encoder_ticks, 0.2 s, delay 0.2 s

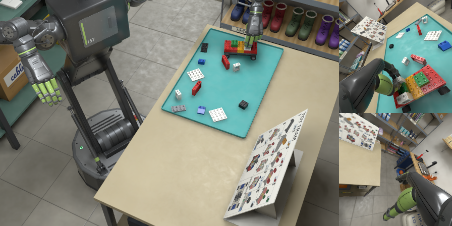R joints 6 114 31 117 -72 79 -142, 367 -327 1263, 0 0 -100, 100 0 0, 96, tips 15 -12 123, 21 106 124, 4 106 125, -13 107 122, -28 104 102. L joints 45 87 -68 48 146 -73 -97, 336 641 915, 1 -5 -100, -74 68 -5, 10, tips 15 -34 124, 25 -59 125, 7 -59 125, -10 -43 56, -22 -41 51. Torso joints 456. Base. Camera 1391 -532 2323, -52 34 -78, 58 81 -3
2118,3346,2402,3384,1223,2947,436,96,15,-12,123,21,106,124,4,106,125,-13,107,122,-28,104,102,2559,3036,1270,2599,3710,1215,949,10,15,-34,124,25,-59,125,7,-59,125,-10,-43,56,-22,-41,51,456,0,0,2048

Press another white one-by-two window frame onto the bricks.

2118,3346,2403,3383,1224,2947,436,96,15,-12,123,21,106,124,4,106,125,-13,107,122,-28,104,102,2561,3037,1271,2600,3704,1211,952,14,15,-31,124,25,-62,125,7,-62,125,-10,-44,55,-21,-41,51,456,0,0,2048
